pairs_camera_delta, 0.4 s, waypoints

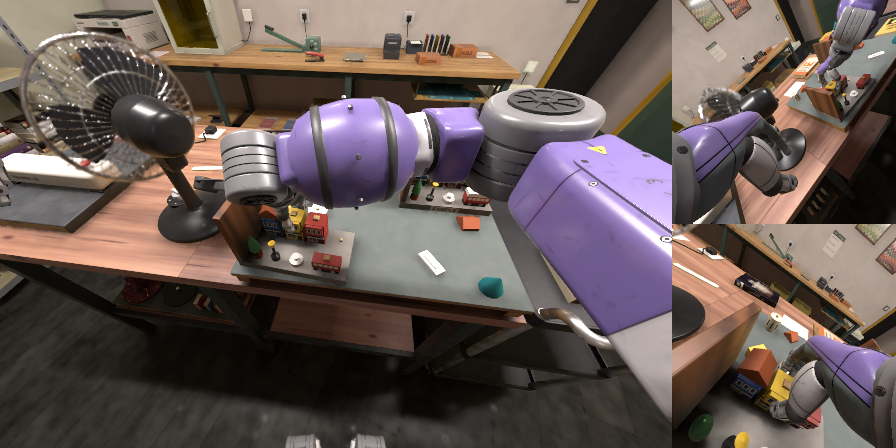R -88 -13 472, -1 65 76, 21 -74 64, 36, tips 15 21 124, 24 71 125, 6 72 125, -10 43 55. L -431 -22 261, 0 66 75, -49 66 -58, 29, tips 15 -24 124, 24 -68 125, 6 -70 125, -10 -40 66. Base. Head 0 49. Camera 465, 0 -66 -75

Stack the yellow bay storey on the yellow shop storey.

R: position x=+0 y=+9 z=+11 rotation rx=-0.7 ry=+0.5 rz=-0.4 grip=-15 thumb thumb_x=+4 thumb_y=+37 thumb_z=-13 index index_x=-2 index_y=-19 index_z=-5 middle middle_x=-1 middle_y=-18 middle_z=-7 ring ring_x=+0 ring_y=+0 ring_z=+0 | L: position x=+0 y=+0 z=+1 grip=+1 thumb thumb_x=+0 thumb_y=+1 thumb_z=+0 index index_x=+0 index_y=+0 index_z=+0 middle middle_x=+0 middle_y=-1 middle_z=+0 ring ring_x=+0 ring_y=+0 ring_z=+0 | base forward=+0 left=-1 turn_left=+0.0
